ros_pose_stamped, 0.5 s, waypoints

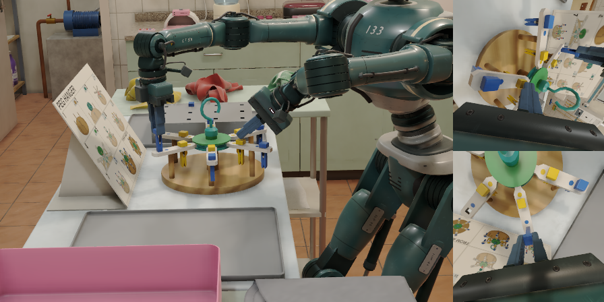R 613 -117 159, -4 0 -100, -23 97 1, 17. L 404 -85 129, 63 -43 -65, 53 -37 76, 0. Base. Camera 1038 1613 697, -31 -89 -32, -94 34 -3
right_pose: {position: {x: 0.6128, y: -0.1174, z: 0.1592}, orientation: {x: 0.116, y: -0.993, z: -0.002, w: 0.018}}
right_gripper: {position: 0.0167}
left_pose: {position: {x: 0.4044, y: -0.0852, z: 0.1290}, orientation: {x: 0.804, y: 0.422, z: 0.198, w: 0.370}}
left_gripper: {position: 0.0000}
base: {forward: 0.0000, left: 0.0000, turn_left: 0.000}

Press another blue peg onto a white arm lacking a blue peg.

right_pose: {position: {x: 0.6126, y: -0.1131, z: 0.1093}, orientation: {x: 0.125, y: -0.992, z: -0.003, w: 0.014}}
right_gripper: {position: 0.0000}
left_pose: {position: {x: 0.4046, y: -0.0853, z: 0.1243}, orientation: {x: 0.804, y: 0.422, z: 0.198, w: 0.370}}
left_gripper: {position: 0.0002}
base: {forward: 0.0000, left: 0.0002, turn_left: 0.000}
